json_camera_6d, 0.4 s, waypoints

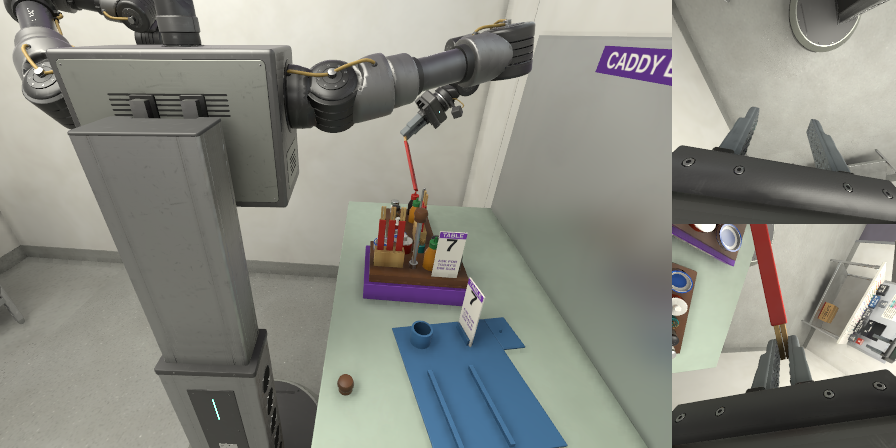R 214 -275 974, -71 64 28, -55 -27 -79, 12. L -492 -320 979, 0 86 51, -54 43 -72, 60. Base. Camera 1507, 0 -86 -51
{"right": {"position": [0.214, -0.275, 0.974], "rotation": [0.430, 0.720, -0.544, -0.553, -0.266, -0.789], "gripper": 0.012}, "left": {"position": [-0.492, -0.320, 0.979], "rotation": [0.843, 0.274, -0.463, -0.538, 0.434, -0.723], "gripper": 0.060}, "base": [0.000, 0.000, 0.000]}

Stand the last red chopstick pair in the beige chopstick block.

{"right": {"position": [0.216, -0.274, 0.972], "rotation": [0.429, 0.721, -0.544, -0.553, -0.266, -0.790], "gripper": 0.000}, "left": {"position": [-0.490, -0.321, 0.979], "rotation": [0.843, 0.275, -0.463, -0.538, 0.433, -0.723], "gripper": 0.060}, "base": [0.000, 0.000, 0.024]}
